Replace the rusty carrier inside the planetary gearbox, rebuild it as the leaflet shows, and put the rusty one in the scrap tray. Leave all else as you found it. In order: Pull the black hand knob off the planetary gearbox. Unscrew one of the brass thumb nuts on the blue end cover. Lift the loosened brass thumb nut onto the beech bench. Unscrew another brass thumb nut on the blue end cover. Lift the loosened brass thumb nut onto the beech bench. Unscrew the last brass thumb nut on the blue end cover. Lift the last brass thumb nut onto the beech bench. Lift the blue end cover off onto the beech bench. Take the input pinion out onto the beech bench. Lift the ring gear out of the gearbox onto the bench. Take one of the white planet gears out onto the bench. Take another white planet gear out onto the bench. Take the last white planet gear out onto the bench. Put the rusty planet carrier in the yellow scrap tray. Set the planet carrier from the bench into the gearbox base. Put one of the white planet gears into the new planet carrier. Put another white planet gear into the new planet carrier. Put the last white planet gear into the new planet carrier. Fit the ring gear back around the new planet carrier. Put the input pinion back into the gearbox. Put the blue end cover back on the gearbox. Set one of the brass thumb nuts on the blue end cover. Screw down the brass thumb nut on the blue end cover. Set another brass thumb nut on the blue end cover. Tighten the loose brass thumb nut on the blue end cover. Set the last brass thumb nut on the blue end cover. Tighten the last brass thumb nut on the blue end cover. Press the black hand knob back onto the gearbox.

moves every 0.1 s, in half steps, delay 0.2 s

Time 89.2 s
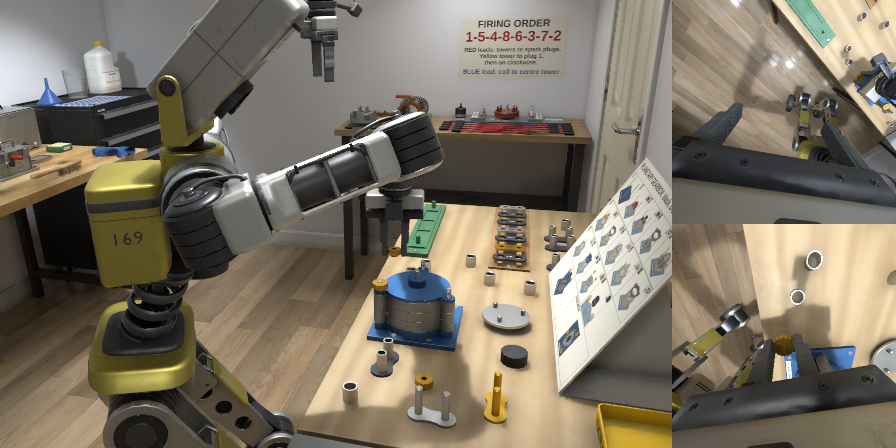C521 R526621523500600500597500477027e524548452 L491539586500600500524499403110e428518594

R497548508500548498500
R498544504500528498500
R498536502500512500500
R500526500
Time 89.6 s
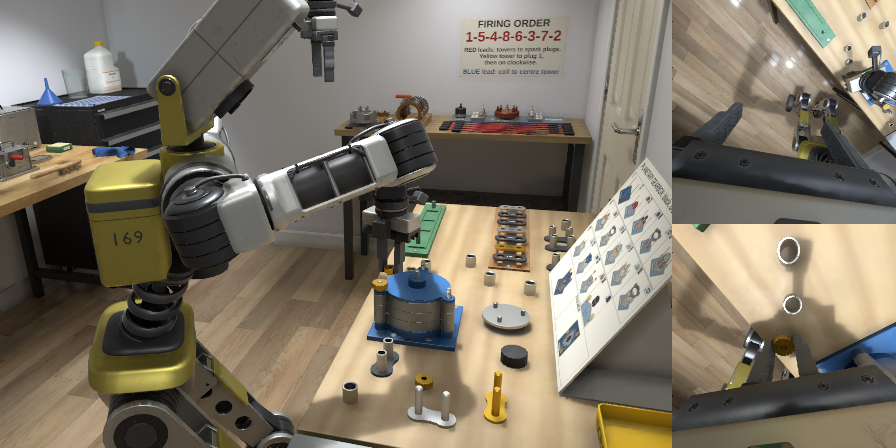C521 R525633526500600500578500437027e523552458 L491539586500600499524499403110e428518594

R502516500502502500500
R500508500
hold
hold
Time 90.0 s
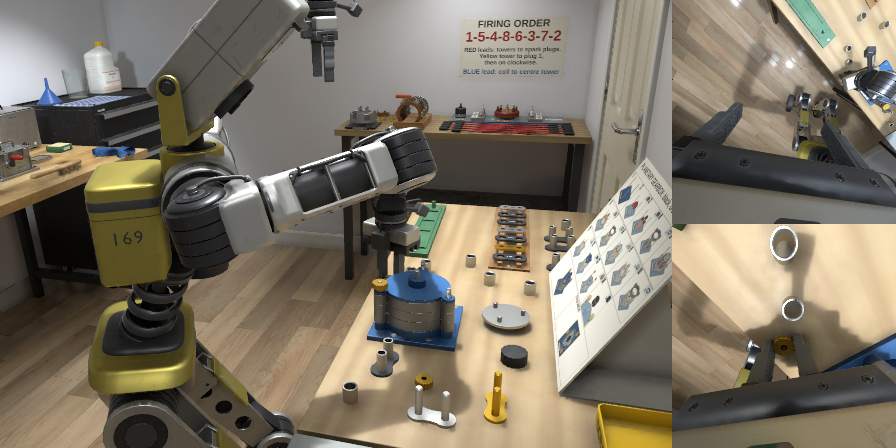C521 R525638527500600500575500434027e523555460 L491539586500600499524499403110e428518594

R500502498498500500513
hold
R500500500
hold
R500490500
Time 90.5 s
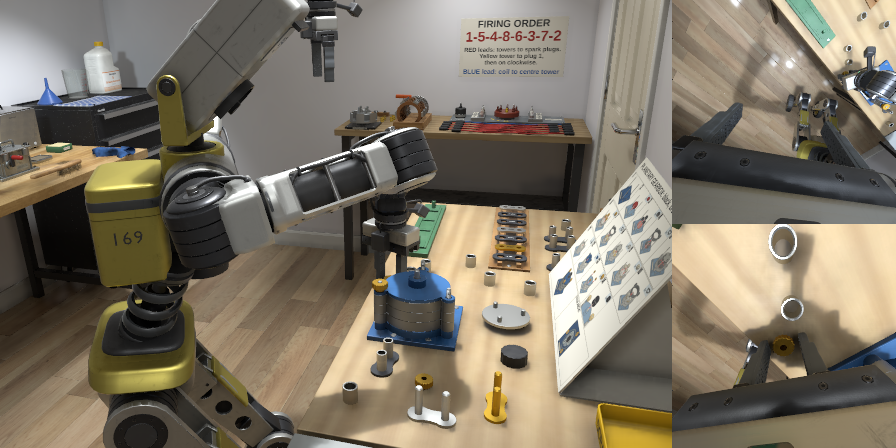C521 R525638526500600500575500434040e523555460 L491539586500600499524499403110e428518594

R500478500
R500462496500508500500
R497448486500522500500
R494440468500542500500
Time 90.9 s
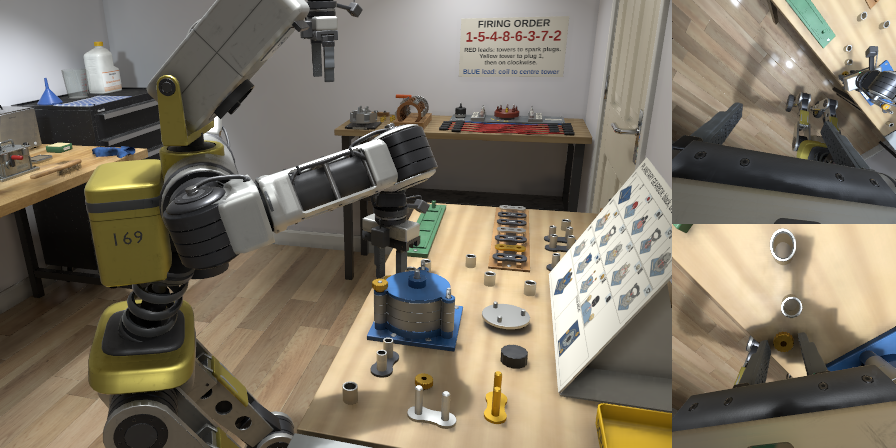C521 R524635526500600500575500434040e523554459 L491539586500600499524499403110e428518594

R490438449500562500500
R489440433500574500500
R486446421500578500500e486434425
R485452413500580502500e480436419
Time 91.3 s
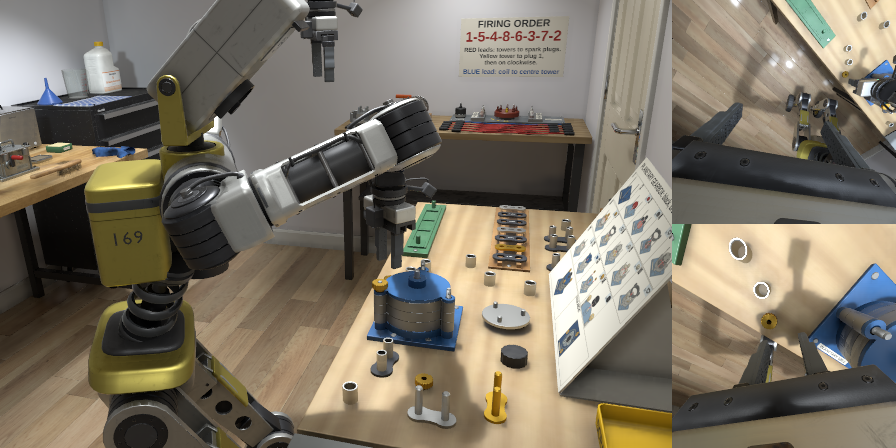C521 R523622518500600500545500411040e523544452 L491539586500600499524499403110e428518594

R485454411500580502500
R485456413498580500500
R484460417498580500500
R486470425498580502500
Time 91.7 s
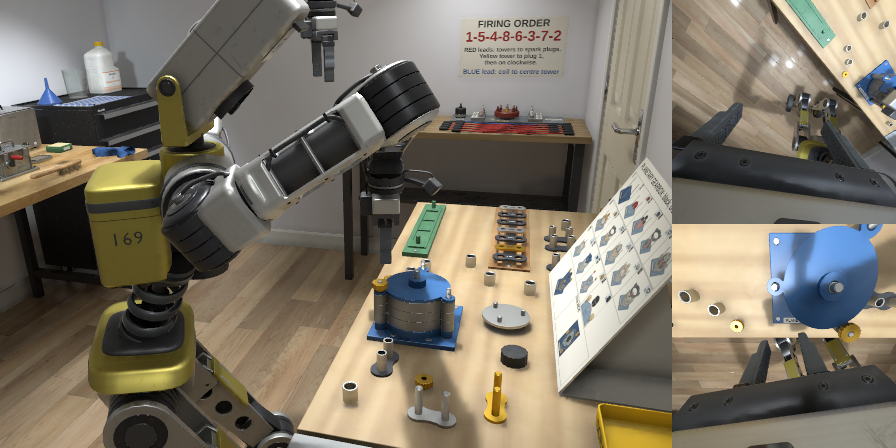C521 R520611499500600501486501401040e519530434 L491539586500600499524499403110e428518594

R489484433500580502500
R492502446500572500500
R493518462498558500500
R496532478498538502500
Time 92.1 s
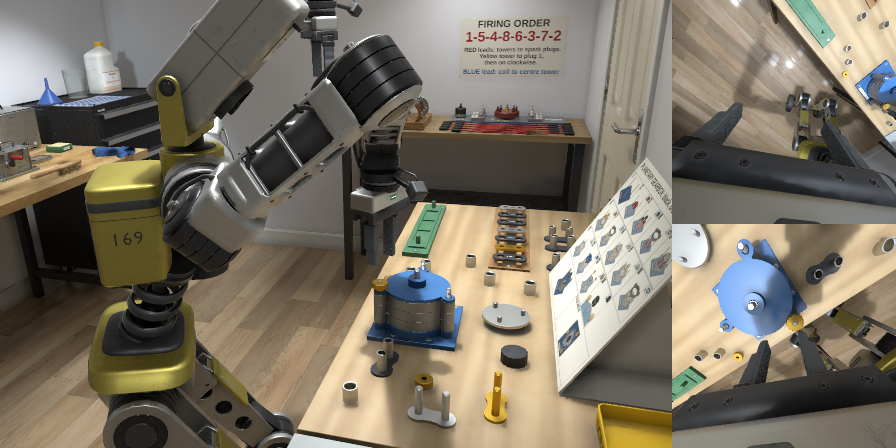C521 R517605483500600501432501426040e511522418 L491539586500600499524499403110e428518594

R499542490500518500500
R500542496500506500500
R500534498
R500520500
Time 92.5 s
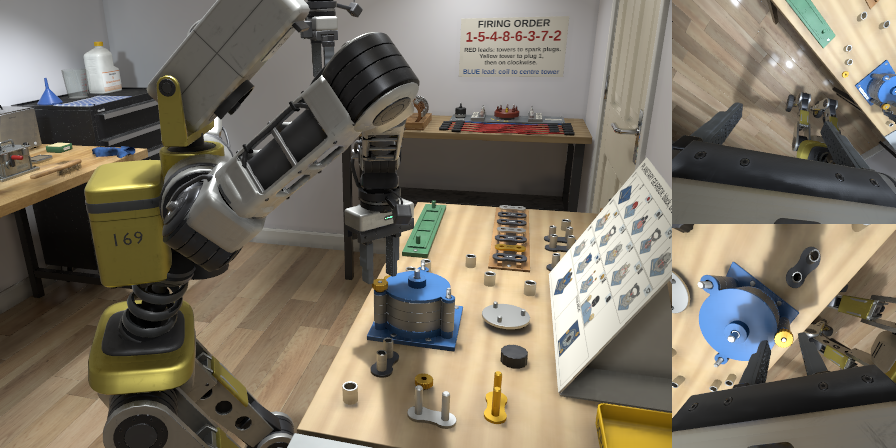C521 R516613479500600500416500445040e510521416 L491539586500600499524499403110e428518594

R500508500
R500502500
hold
hold
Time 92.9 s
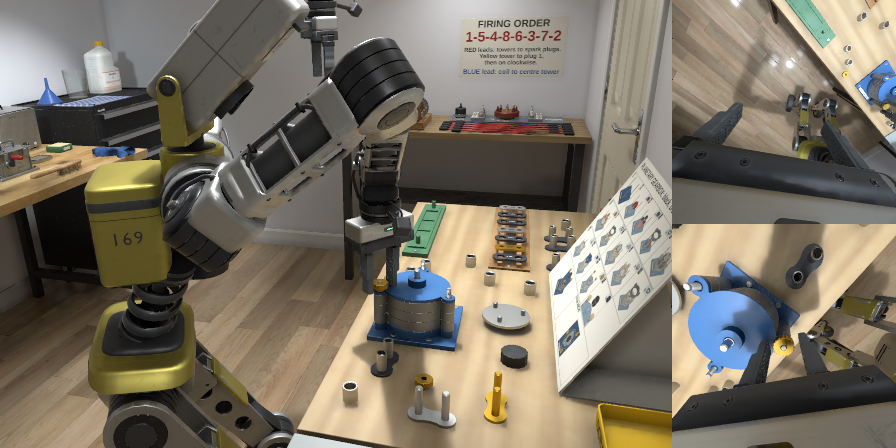C521 R516617478500600500416500445040e511523418 L491539586500600499524499403110e428518594

R500500500500500500460
hold
hold
hold
R500500500500474500500
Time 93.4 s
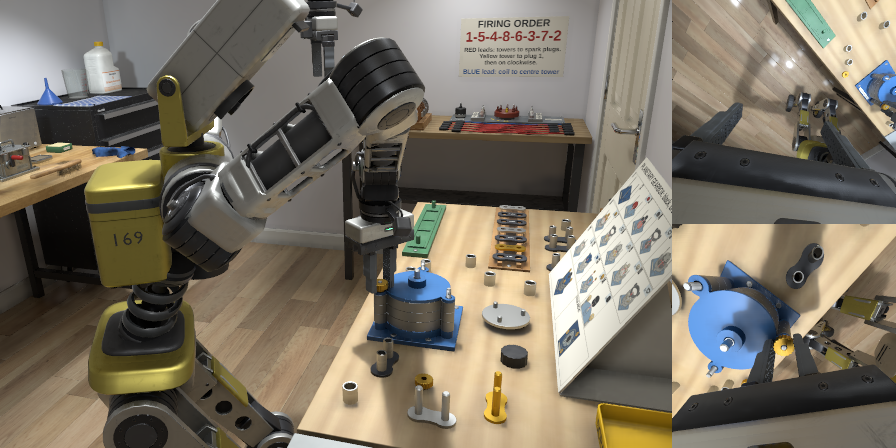C521 R516617479500600500416500445027e511523418 L491539586500600499524499403110e428518594

R500500500500428500500e509514491
R500500500500396500500
R500500500500386500500
R500500500500384500500
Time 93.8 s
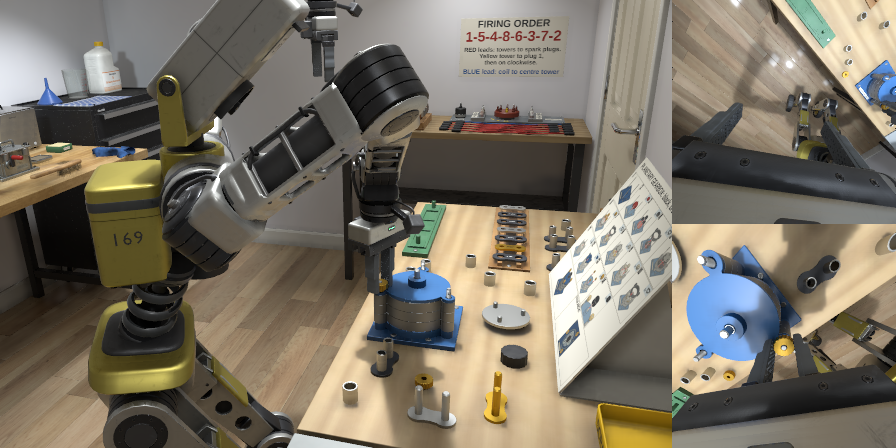C521 R516617479500600500441500419026e512524417 L491539586500600499524499403110e428518594

R500500500500386500500
R500500500500386500500e511522489
R500500500500386500500
R500500500500386500500
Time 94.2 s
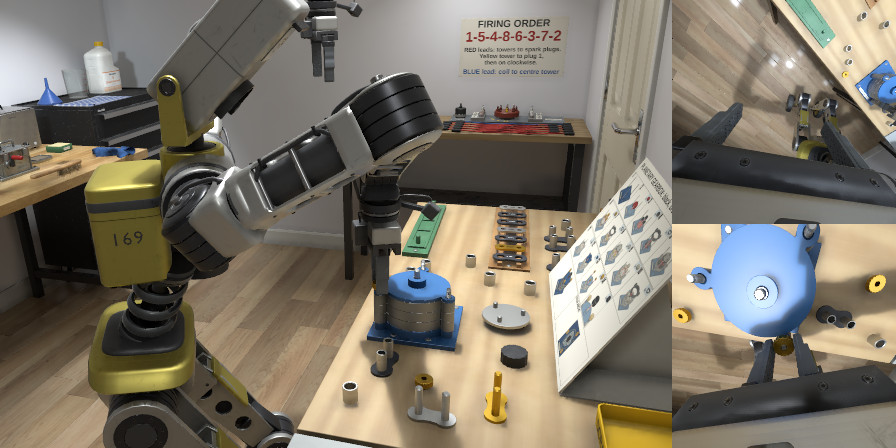C521 R516617478500600500513500401026e516531413 L491539586500600499524499403110e428518594

R500500500500384500500e508518493
R500500500500384500500
R500500500502386500500
R500500500502386500500
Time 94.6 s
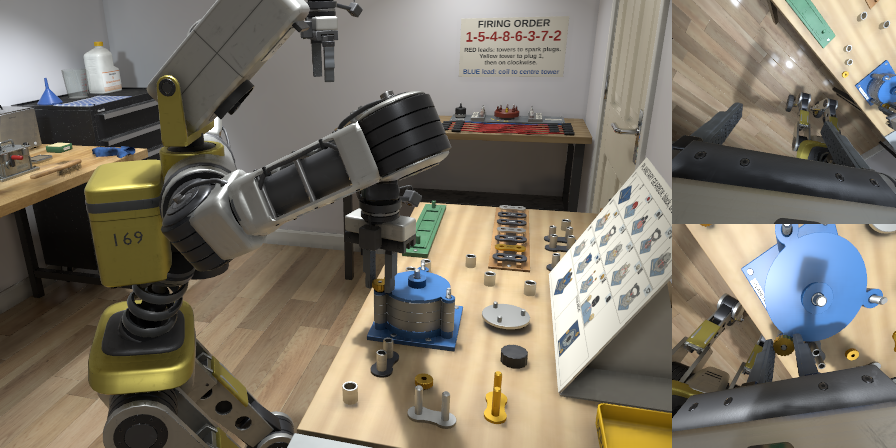C521 R516617478500600500590500457026e518536411 L491539586500600499524499403110e428518594

R500500500500386500500e506516496
R500500500500386500500
R500500500500384500500
R500500500500384500500e506516496
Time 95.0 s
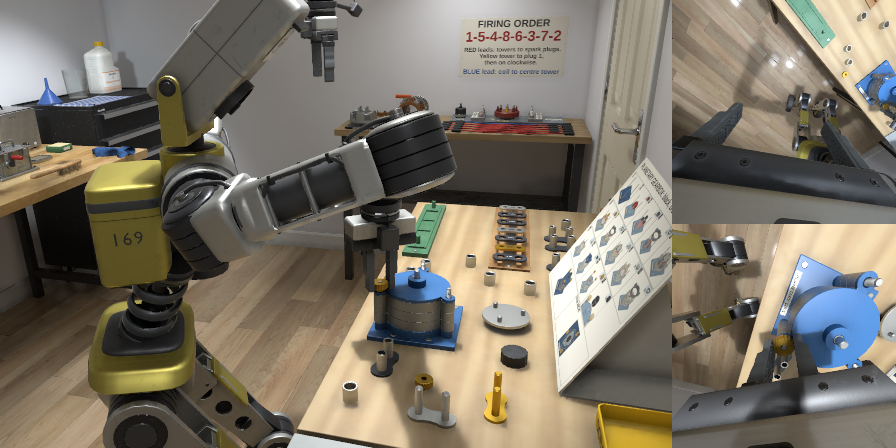C521 R516617478500600500591500541026e520541410 L491539586500600499524499403110e428518594

R500500500500386500500
R500500500500386500500
R500500500500384500500e504512496
R500500500500384500500
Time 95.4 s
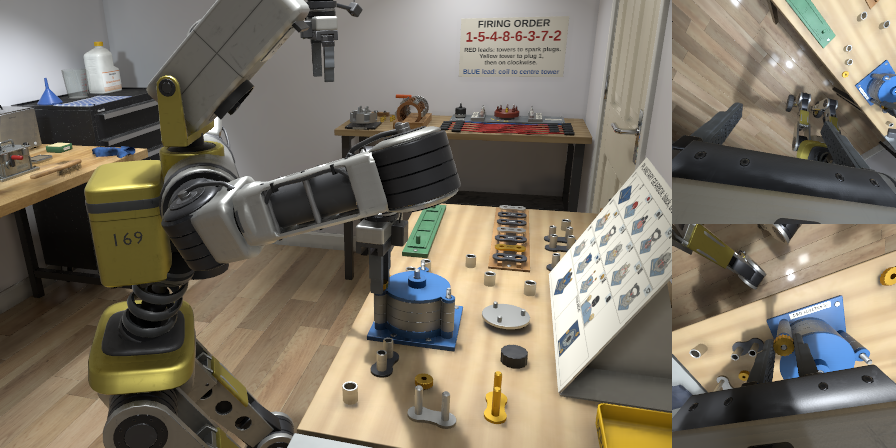C521 R516617478500600500527500596026e521545409 L491539586500600499524499403110e428518594

R500500500500386500500
R500500500500386500500e504514496
R500500500500386500500
R500500500500412500500
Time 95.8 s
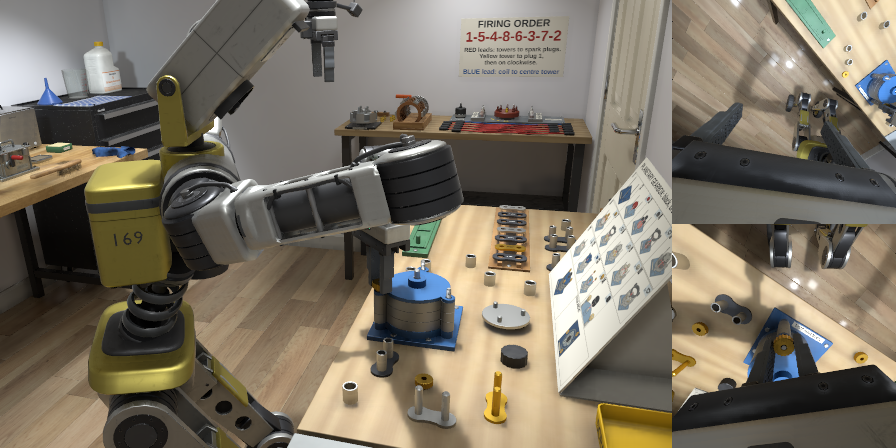C521 R516617479500600500443500582026e522548408 L491539586500600499524499403110e428518594

R500500500500458500500
R500500500500488500500
hold
hold
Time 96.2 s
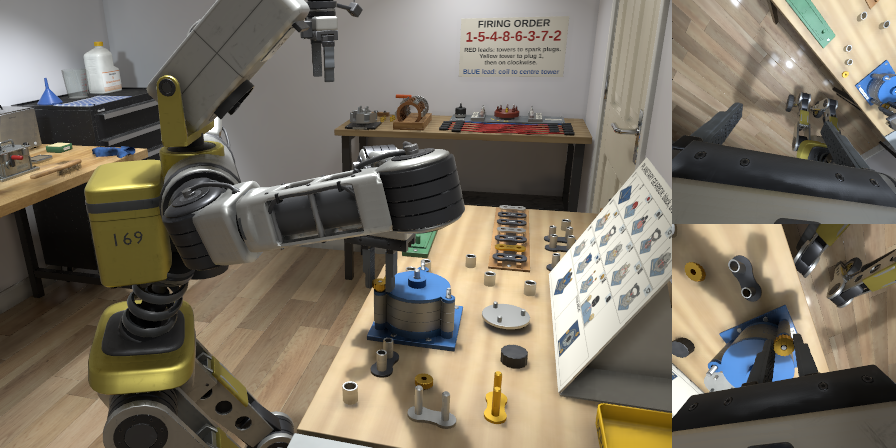C521 R516616479500600500410500544026e523551408 L491539586500600499524499403110e428518594

R500500500500502500510
hold
hold
hold
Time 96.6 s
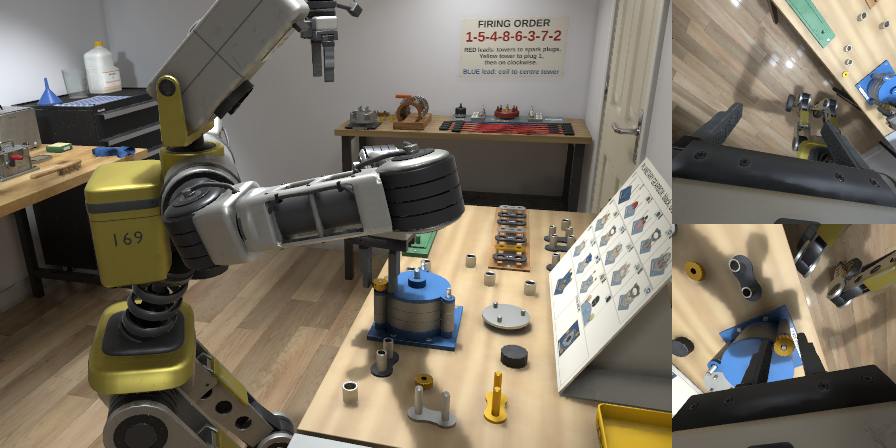C521 R516616479500600500410500544036e523551408 L491539586500600499524499403110e428518594

R500500500500526500500e498490500
R500500500500572500500
R500500500500604500500
R500500500500612500500e496484502
R500500500500614500500
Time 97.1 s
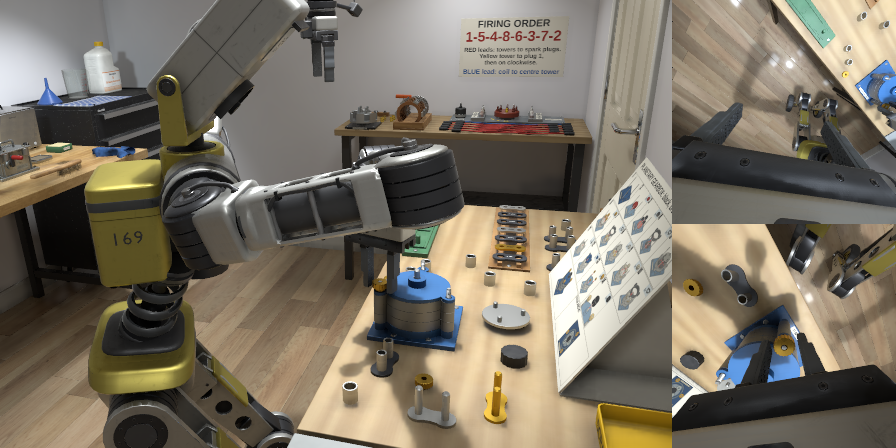C521 R516616478500600500424500565036e523549408 L491539586500600499524499403110e428518594

R500498500500614500500
R500500500500614500500e494482502
R500500500500616500500
R500500500502616500500
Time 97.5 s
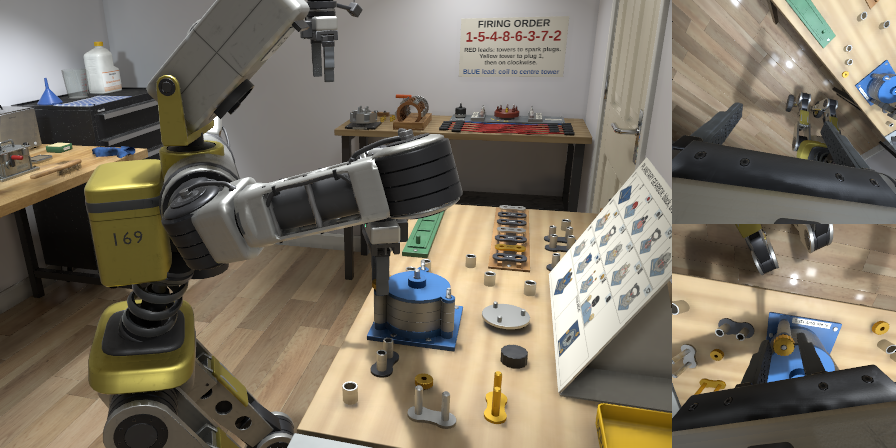C521 R516616478500600500501500600036e522547408 L491539586500600499524499403110e428518594

R500500500500614500500e494482502
R500500500500614500500
R500500502500614500500
R500500500500614500500e492478507
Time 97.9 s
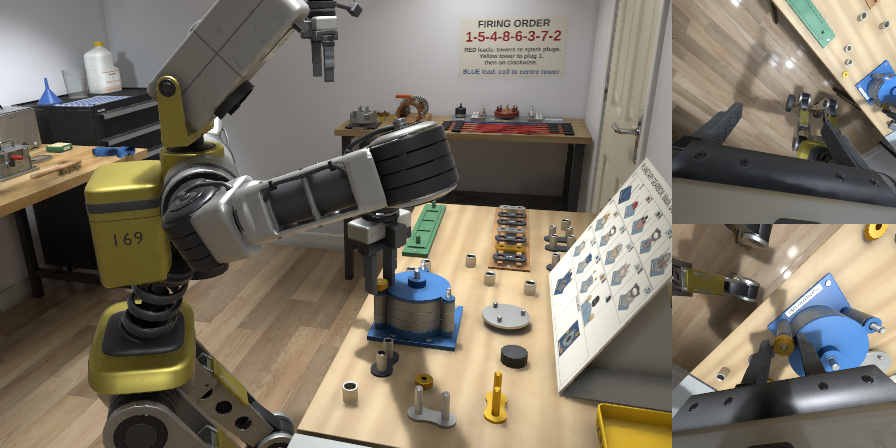C521 R516617478500600500577500563036e521543409 L491539586500600499524499403110e428518594

R500500500500614500500
R500500500500616500500
R500500500500616500500e490476507
R500500500500614500500
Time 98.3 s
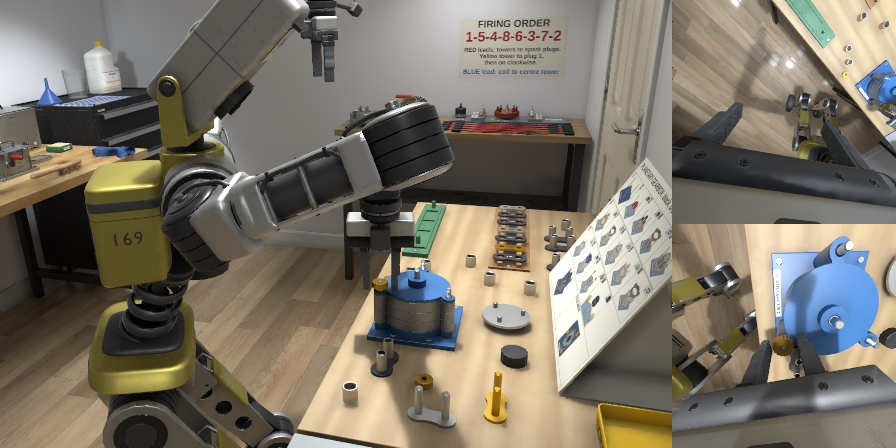C521 R516616479500600500598500482036e519538410 L491539586500600499524499403110e428518594

R500500500500614500500
R500500500500614500500e489474511
R500500500500614500500
R498500500500614500500
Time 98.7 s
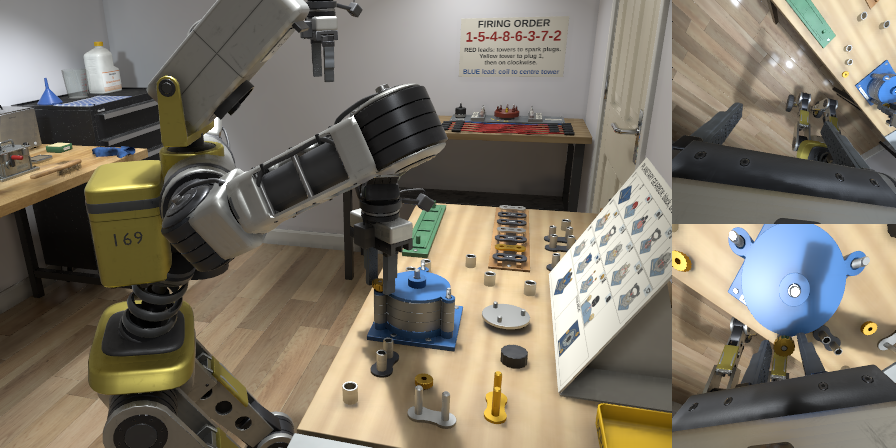C521 R516617479500600500558500418036e517534412 L491539586500600499524499403110e428518594

R500500500500614500500
R500498500500614500500e481468519
R500498500500616500500
R500500500500590500500
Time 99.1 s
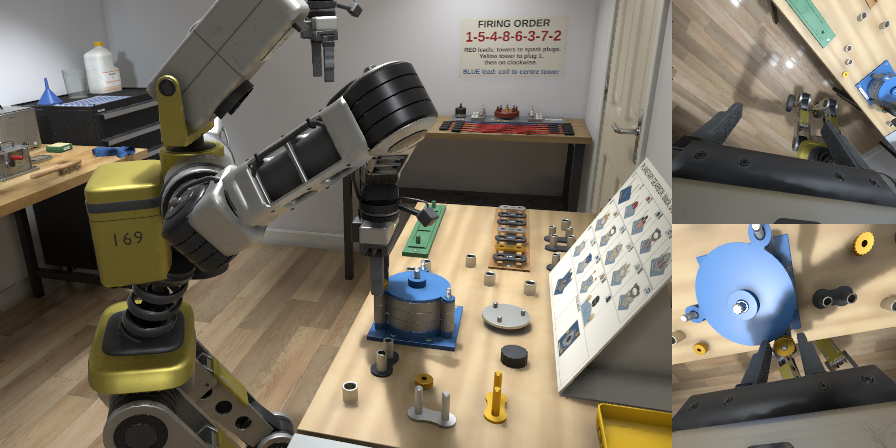C521 R516617479500600500464500407036e514528415 L491539586500600499524499403110e428518594

R500500500500542502500
R500500500
hold
hold
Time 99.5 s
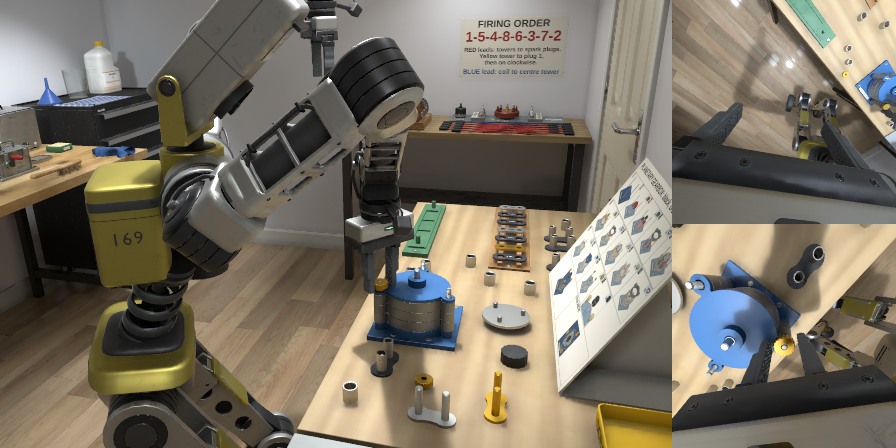C521 R516616479500600500416500445036e511523418 L491539586500600499524499403110e428518594

hold
R500500500500500500464
hold
hold
hold
